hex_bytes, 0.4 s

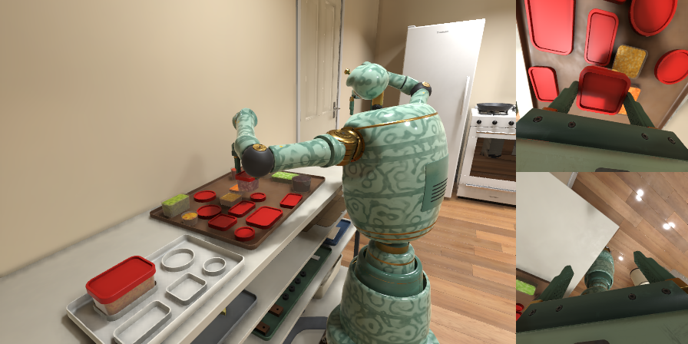R 551 210 1532, -1 100 1, 97 0 23, 110. L -57 362 1033, -1 100 1, -83 -1 55, 79. Base. Camera 484, -1 33 95, 100 5 0

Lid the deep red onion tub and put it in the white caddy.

800800800800800800000BB95358638067F381C5F4800800800
